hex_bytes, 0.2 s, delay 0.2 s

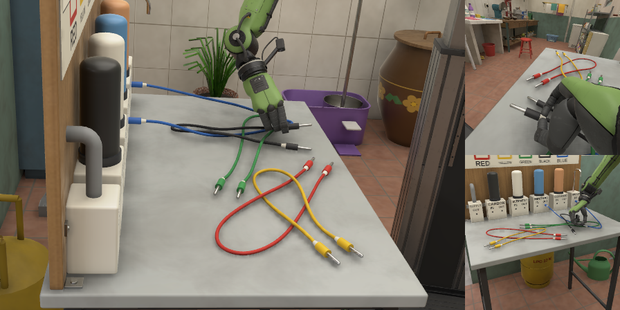R 162 517 1280, 45 89 0, 9 -4 -100, 0, tips 18 36 106, 19 54 108, 7 44 68, -10 40 61. Base. Camera 1317, 4 41 91, 100 -9 0

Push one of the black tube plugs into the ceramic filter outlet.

8957FB71F7D88C5755FF680A83D7E18017D97E78008008008008007F3800800800
